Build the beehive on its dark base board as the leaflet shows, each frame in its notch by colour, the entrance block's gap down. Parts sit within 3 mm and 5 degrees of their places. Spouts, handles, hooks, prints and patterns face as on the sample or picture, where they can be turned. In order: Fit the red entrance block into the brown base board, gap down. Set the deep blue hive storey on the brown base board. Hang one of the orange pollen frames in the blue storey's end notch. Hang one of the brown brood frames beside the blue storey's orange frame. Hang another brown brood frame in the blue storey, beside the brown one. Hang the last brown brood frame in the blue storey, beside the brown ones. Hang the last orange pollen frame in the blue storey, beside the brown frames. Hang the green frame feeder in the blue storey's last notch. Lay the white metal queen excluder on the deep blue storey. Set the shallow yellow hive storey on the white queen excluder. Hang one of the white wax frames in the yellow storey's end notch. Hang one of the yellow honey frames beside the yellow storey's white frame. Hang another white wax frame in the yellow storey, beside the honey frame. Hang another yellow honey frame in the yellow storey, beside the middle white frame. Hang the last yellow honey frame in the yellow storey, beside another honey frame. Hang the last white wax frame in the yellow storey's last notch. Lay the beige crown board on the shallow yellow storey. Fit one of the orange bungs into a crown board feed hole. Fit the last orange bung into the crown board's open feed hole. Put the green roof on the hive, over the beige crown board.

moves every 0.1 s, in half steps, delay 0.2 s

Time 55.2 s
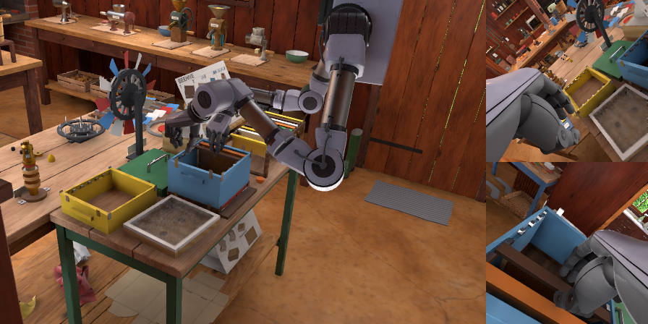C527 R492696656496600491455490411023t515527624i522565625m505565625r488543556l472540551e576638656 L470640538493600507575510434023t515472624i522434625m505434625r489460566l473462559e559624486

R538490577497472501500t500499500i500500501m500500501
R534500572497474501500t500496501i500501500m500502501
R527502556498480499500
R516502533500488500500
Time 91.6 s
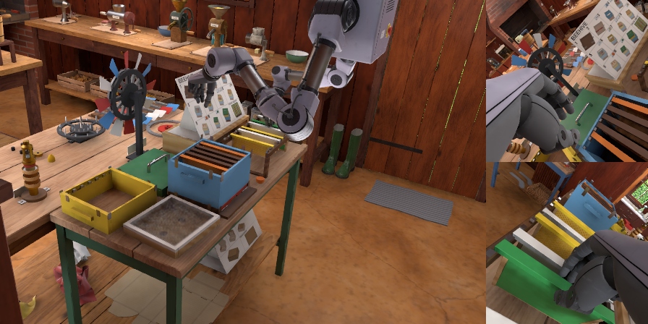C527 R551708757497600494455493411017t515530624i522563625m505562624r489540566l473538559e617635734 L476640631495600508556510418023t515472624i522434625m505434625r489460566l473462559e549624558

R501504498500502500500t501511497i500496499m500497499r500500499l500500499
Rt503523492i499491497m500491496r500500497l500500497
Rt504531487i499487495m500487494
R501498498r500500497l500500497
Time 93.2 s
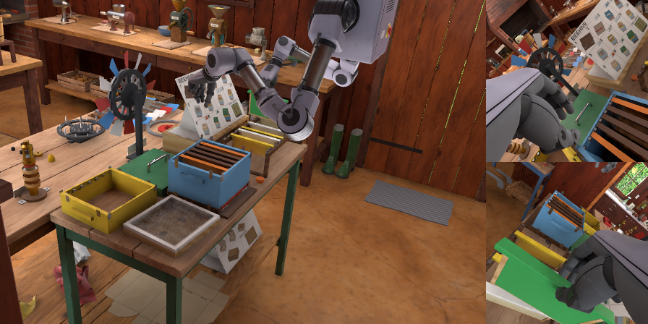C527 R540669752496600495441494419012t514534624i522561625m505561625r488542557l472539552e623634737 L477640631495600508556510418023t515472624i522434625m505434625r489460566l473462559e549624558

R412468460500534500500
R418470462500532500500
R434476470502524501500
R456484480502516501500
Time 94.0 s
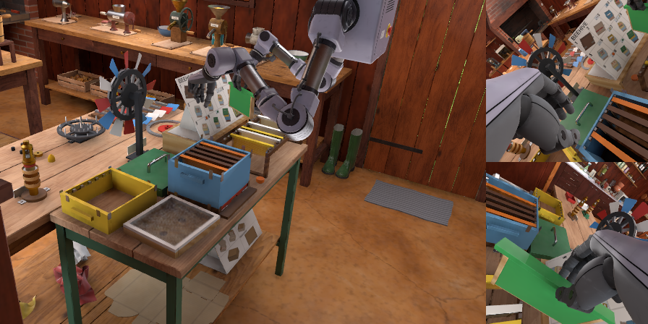C527 R512660739494600496416493445012t514534624i522561625m505561625r488543556l472540551e595636712 L476640631495600508556510417023t515472624i522434625m505434625r489460566l473462559e549624558

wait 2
R500502500
hold
R499500497
hold
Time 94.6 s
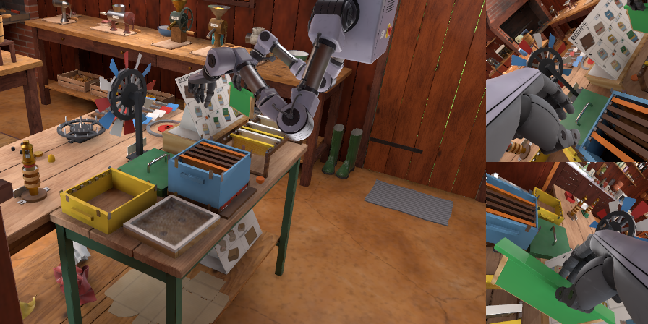C527 R512660739494600496416493446012t514534624i522561625m505561625r488543556l472540551e595636712 L476640631495600508556510418023t515472624i522434625m505434625r489460566l473462559e549624558

hold
Rt505529488m500485493
B499503504
B498511514
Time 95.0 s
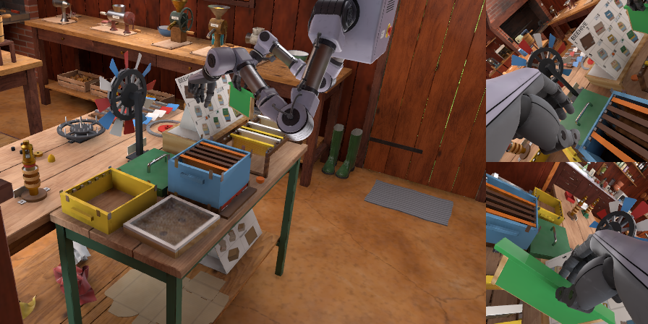C527 R512660739494600496416493446012t514533624i522561625m505561625r488543556l472540551e595636712 L476640631495600508556510417023t515472624i522434625m505434625r489460566l473462559e549624558

R501500498 B497522528
B495533541
B493542553
B491549562
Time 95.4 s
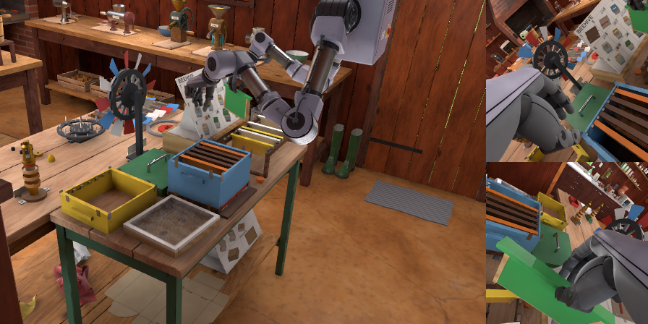C527 R505660727494600496420493441012t515533624i522560625m505560625r488543556l472540551e591636707 L476640617494600508561510421023t515472624i522434625m505434625r489460566l473462559e552624551

B490554568
B489556571
B489555571
R502500501499500502500 B490552567
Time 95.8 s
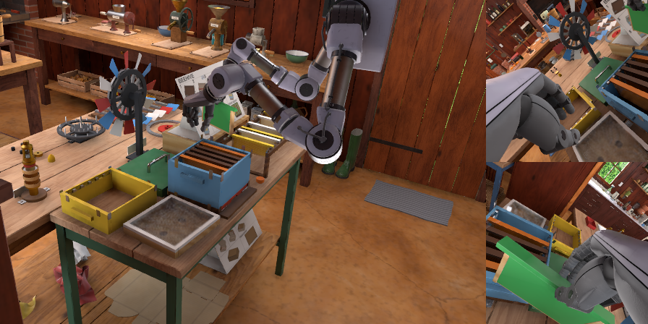C527 R485660684495600495433493427012t515533624i522560625m505560625r488543556l472540551e575636682 L479640570493600507575510434023t515472624i522434625m505434625r489460566l473462559e565624522

B491547560
B492540551
B494531540
B497520527
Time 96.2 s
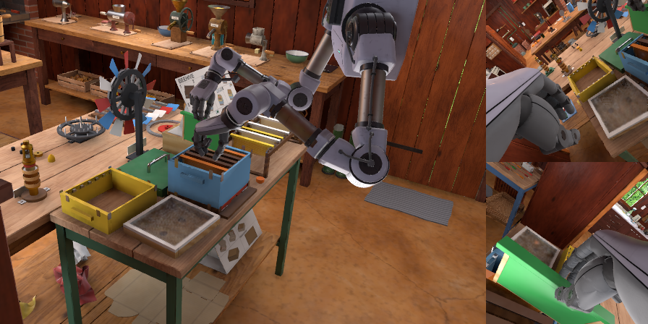C527 R476660637496600494448493415012t515533624i522560625m505560625r488543556l472540551e564636653 L491640524492600505586510450023t515472624i522434625m505434625r489460566l473462559e586624493

B499509512
hold
hold
hold
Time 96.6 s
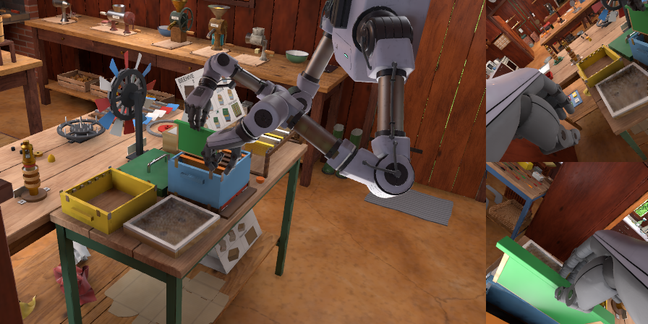C527 R474660621496600494454493411012t515533624i522560625m505560625r488543556l472540551e561636639 L498640509491600505589510456023t515472624i522434625m505434625r489460566l473462559e597624482

Rt503529487
hold
hold
R504522508502496501500
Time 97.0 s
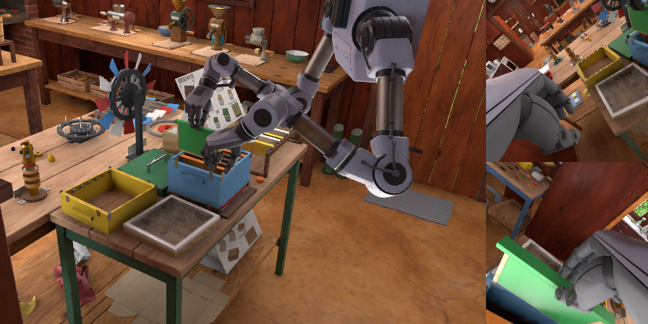C527 R474660621496600494454493411012t515533624i522560625m505560625r488543556l472540551e561636640 L498640510492600505589510456023t515472624i522434625m505434625r489460566l473462559e597624483

R505548515502492501500
R502574511502494501500
R499592504
R501602498
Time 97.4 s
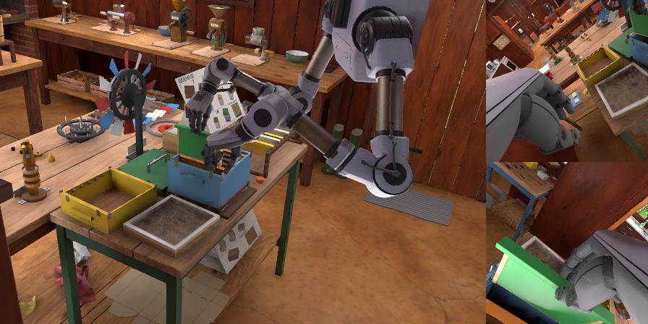C527 R475667623496600494457493410012t515533624i522560625m505560625r488543556l472540551e562637642 L498640510492600505589510456023t515472624i522434625m505434625r489460566l473462559e597624483

R502602501500500500500
R500586500
R500564500
R500542500
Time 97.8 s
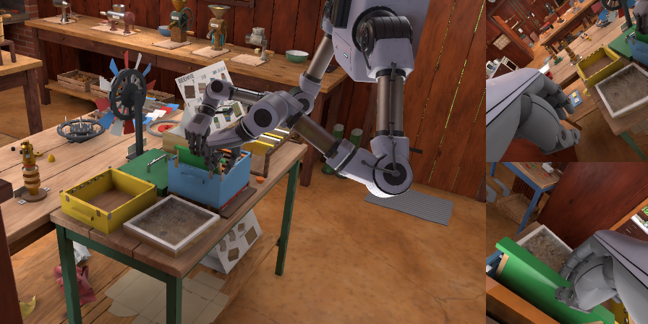C527 R475689623497600494458494409012t515533624i522560625m505560625r488543556l472540551e564637642 L498640510492600504589510456023t515472624i522434625m505434625r489460566l473462559e597624483

R500524500t502522492i499489496m500489495
R500510500t501508498i500496499m500496499
R500502500t500499500i500501500m500501500
hold
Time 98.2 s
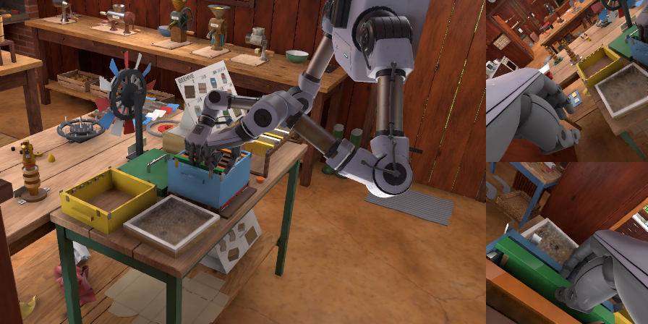C527 R475697623496600495458494410012t515533624i522561625m505560625r488543556l472540551e563637643 L498640510492600505589510456023t515472624i522434625m505434625r489460566l473462559e597624483

Ri500501500
Rt500500499i500501500m500501500
Rt500499500i500502500m500502500
Rt500499500
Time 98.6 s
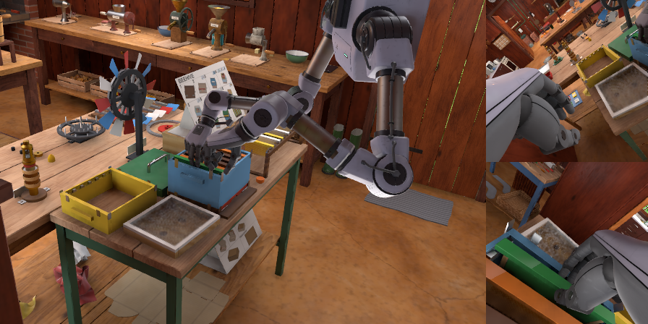C527 R475697623496600495458494410016t515531624i522562625m505562625r488543556l472540551e563637643 L498640510492600505589510456023t515472624i522434625m505434625r489460566l473462559e597624483

Ri500501500m500501500r500498504l500498504
R500494500r500499505l501498505 L504510508500504500500
R503482499r500499505l501498506 L512530521500510500500
R506474500500496500500t500498500i500502500m500502500r500499506l500499505 L521552537502516501500
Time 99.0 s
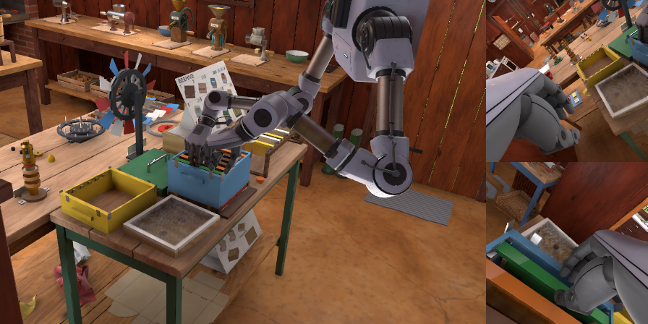C527 R475697623496600495458494410019t515530624i522564625m505564625r488542558l473539553e563637643 L498641510491600504589510456023t515472624i522434625m505434625r489460566l473462559e597624483

R513476498500494500500 L529570549502520501500
R523478495498490499500r500499504 L533580556501524503500
R532482494498486499500 L534584559501526503500
R536488494497484501500 L533582556500526500500
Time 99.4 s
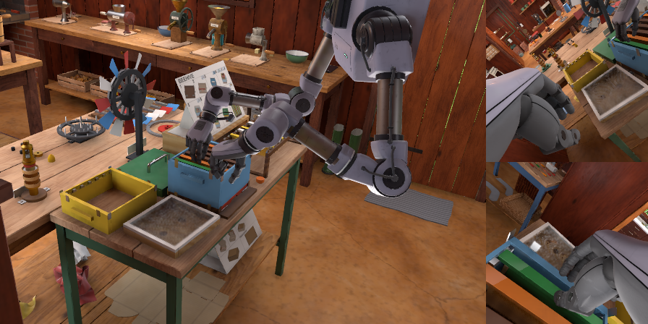C527 R477692623496600494461493408022t515528624i522566625m505565625r489540565l473537559e564637643 L503653519492599507583511445023t515472624i522434625m505434625r489460566l473462559e601631494

R537494492497484501500 L535584557500526500500
R536502494498486499500 L534584559502526501500
R530502494498488499500 L533582556502526501500
R525502494498488499500 L532584558502526501500
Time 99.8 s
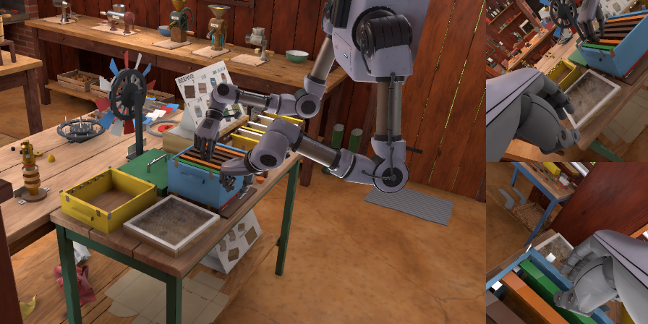C527 R485690621496600493472492404023t515528624i522566625m505566625r489540566l473537559e570639643 L510672532492599509570512430023t515472624i522434625m505434625r489460566l473462559e608638513

R521502495498490499500 L532582558502526501500
R514500497498494499500 L534584559501526503500
L534584559499526502500
R502500501 L535582557500526500500
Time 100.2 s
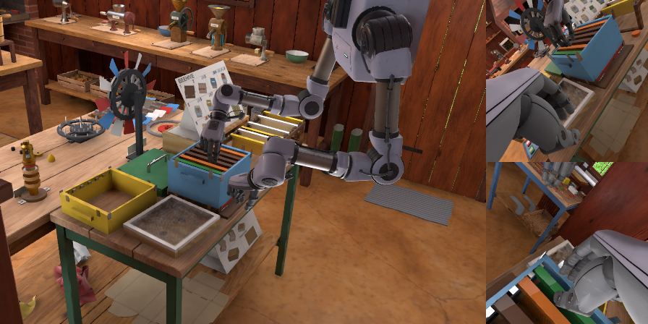C527 R490690620497600491479491403023t515528624i522566625m505566625r489540566l473537559e573639643 L517690545494599512555513417023t515472624i522434625m505434625r489460566l473462559e610639529

L533582556502526501500
L533580556502526501500
L529578555502524501500
L525566547501520503500
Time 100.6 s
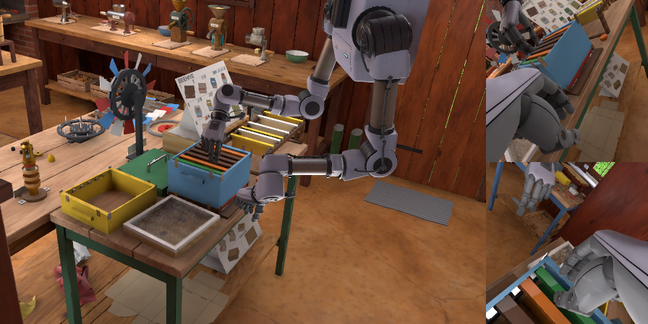C527 R491690620497600491480490403023t515528624i522566625m505566625r489540566l473537559e573640643 L525709558495599514537514408023t515472624i522434625m505434625r489460566l473462559e609640540

L521550535499516502500
L513532522500510500500
L505514510
hold
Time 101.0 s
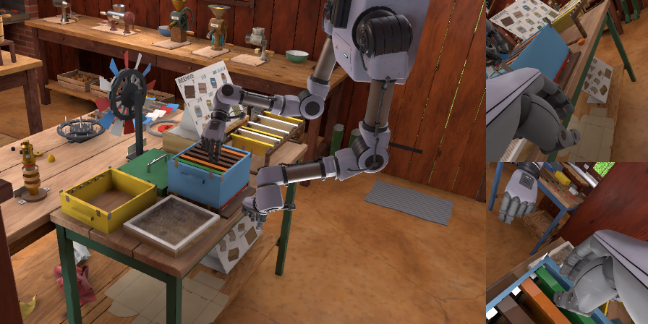C527 R491690620497600491480490403023t515528624i522566625m505566625r489540566l473537559e573640643 L531722567496599515524515404023t515472624i522434625m505434625r489460566l473462559e605640546

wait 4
R499500502
hold
hold
hold
B501498502
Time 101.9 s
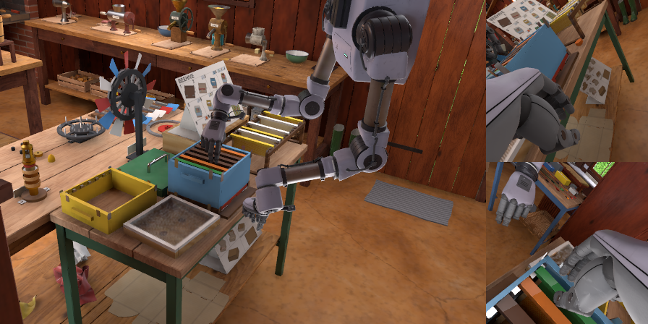C527 R491690620497600491480490403023t515528624i522566625m505566625r489540566l473537559e573640643 L531723568497599515523515404023t515472624i522434625m505434625r489460566l473462559e604640547

B506493510
B512486522
B519479534
B526473544
B531469552
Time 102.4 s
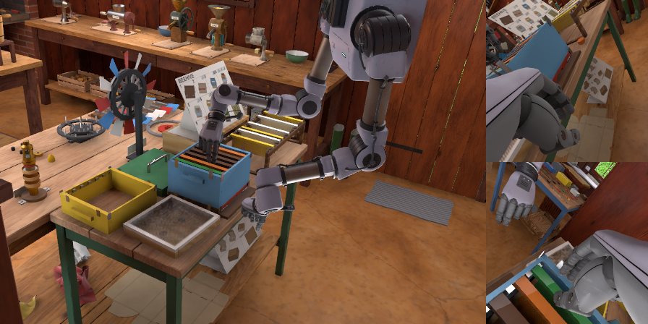C527 R487690619498600491483490402023t515528624i522566625m505566625r489540566l473537559e569640645 L529723568496599515526515405023t515472624i522434625m505434625r489460566l473462559e603640549

B535464560
B540459568
B542457572
R498498499500498500500 B545455576
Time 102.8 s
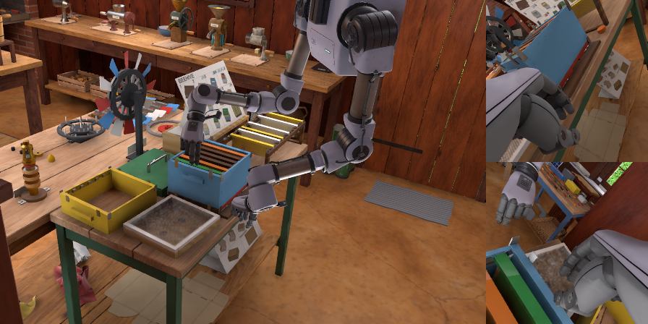C527 R470690613499600490498490400023t515528624i522566625m505566625r489540566l473537559e547640651 L520723569494599514541515410023t515472624i522434625m505434625r489460566l473462559e595640562

B546455577
R500500500500500500500 B545456576
B543457574
B542458572
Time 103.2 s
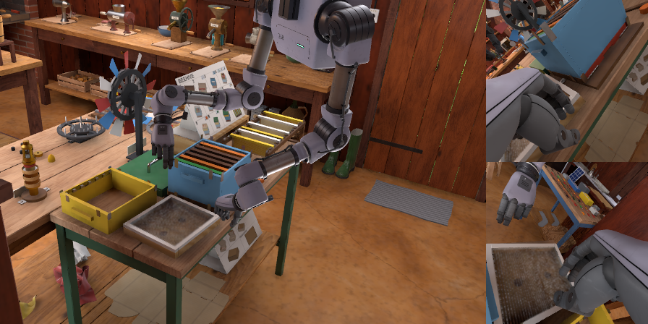C527 R446690601501600491522491403023t515528624i522566625m505566625r489540566l473537559e512639655 L505723569491599512560515422023t515472624i522434625m505434625r489460566l473462559e580640579

B539461565
B535465559
B529470551
B523475541
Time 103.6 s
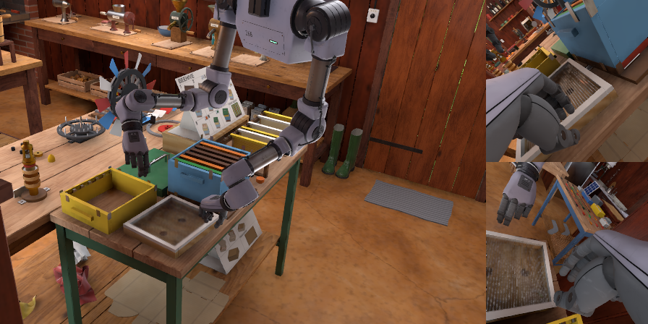C527 R428690584503600492542491410023t515528624i522566625m505566625r489540566l473537559e481639651 L491723565488599510576515436023t515472624i522434625m505434625r489460566l473462559e563640591

B518481531
B511488519
B504495509
hold
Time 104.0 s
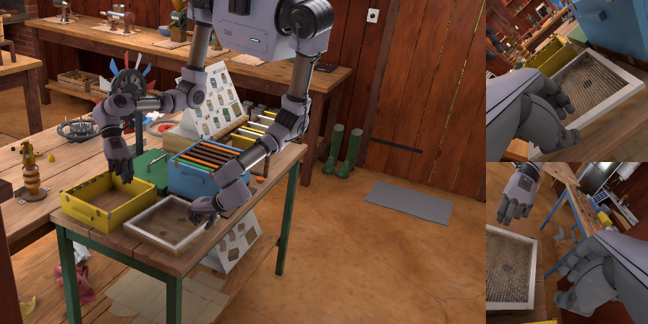C527 R418690572504600492554491416023t515528624i522566625m505566625r489540566l473537559e462639645 L484723562487599508583515447023t515472624i522434625m505434625r489460566l473462559e551640597

hold
hold
hold
hold
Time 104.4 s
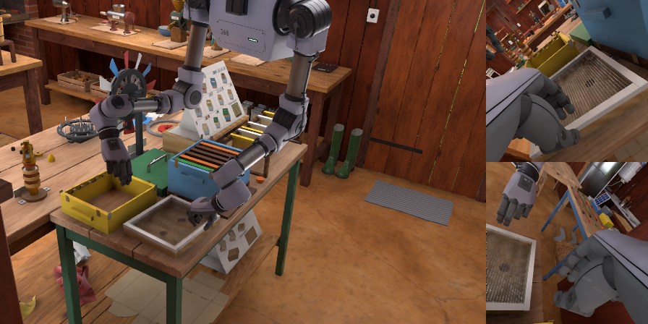C527 R418690570505600492555491417023t515528624i522566625m505566625r489540566l473537559e460639644 L484723561487599508584515448023t515472624i522434625m505434625r489460566l473462559e550640597

R514520509500494500500 L503510499
R529542519499486497500 L503518497
R546560527499478497500 L505514498
R552572533499474497500
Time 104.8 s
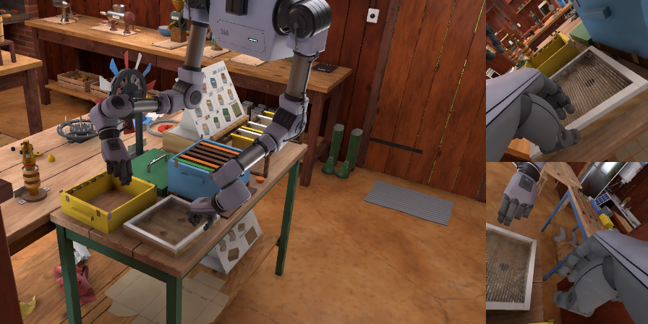C527 R419692571504600492556491418023t515528624i522566625m505566625r489540566l473537559e461640644 L484724561487599508584515448023t515472624i522434625m505434625r489460566l473462559e550640597

R557578535497472497500
R559582538497472497500
R555576535497474497500
R554574534499474497500
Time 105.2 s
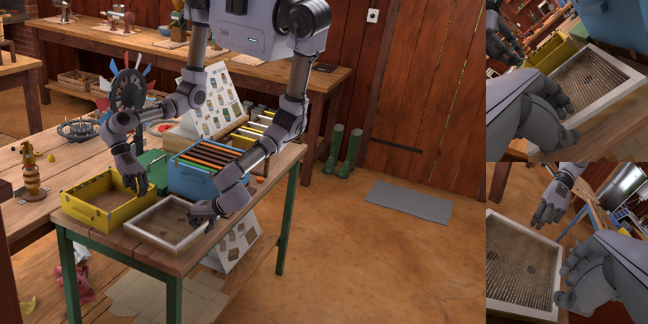C527 R430707578509599492571488430023t515528624i522566625m505566625r489540566l473537559e464640647 L484725561487599508584515448023t515472624i522434625m505434625r489460566l473462559e550640596

R544558526499478497500
R529542519498484499500
R514520509500492500500
R505506504
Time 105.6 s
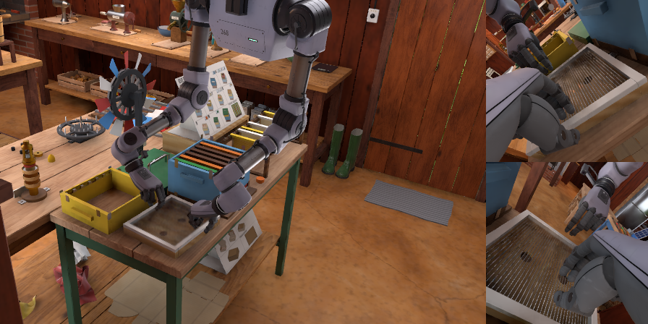C527 R442723585512599492582485445023t515528624i522566625m505566625r489540566l473537559e466640645 L484725561487599508584515448023t515472624i522434625m505434625r489460566l473462559e550640596

hold
hold
L493498514498502499500
L487500529
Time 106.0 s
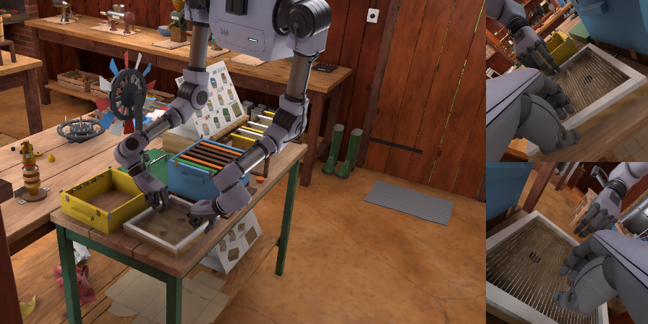C527 R444725586513599492584485448023t515528624i522566625m505566625r489540566l473537559e466640645 L484725561487599508584515448023t515472624i522434625m505434625r489460566l473462559e550640596

L487516531
L493532519
L497532508
L499524504t500498500m500501500
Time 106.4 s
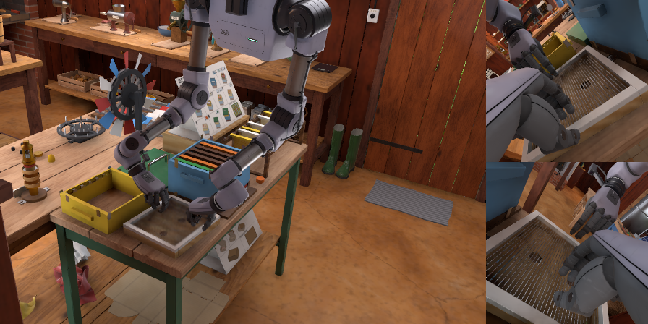C527 R444725586513599492584485448023t515528624i522566625m505566625r489540566l473537559e466640645 L482727565487599507584515447023t515472624i522434625m505434625r489460566l473462559e548639599

L502516501t500495500i500503500m500504500
L500508500
Lt500496500i500503500m500504500
Lt500501500i500504500m500504500
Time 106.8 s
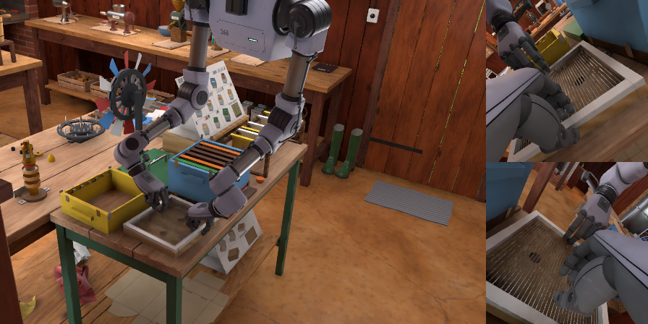C527 R444725586513599492584485448023t515528624i522566625m505566625r489540566l473537559e466640645 L482732566487599508584515447020t515470624i522435625m505436625r489460566l473462559e546639597

L503502499m500504501
Li500504500m500504501
Li500505500m500504500
Li500504500
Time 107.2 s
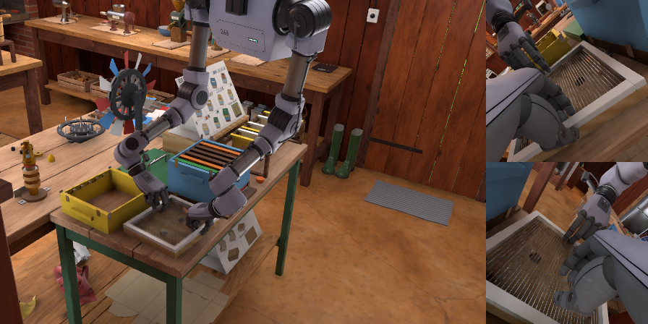C527 R444725586513599492584485448023t515528624i522566625m505566625r489540566l473537559e466640645 L481732566487599508584515447016t514470625i522438625m505440625r489460566l473462559e546639597

Lt501492498i500502499m500503499
Lt502480494i500506497m500508496r500499498l500500498
Lt504470488i499511495m500512493r500500497
Lt504470487i499512495m500513493r500500497l500500497
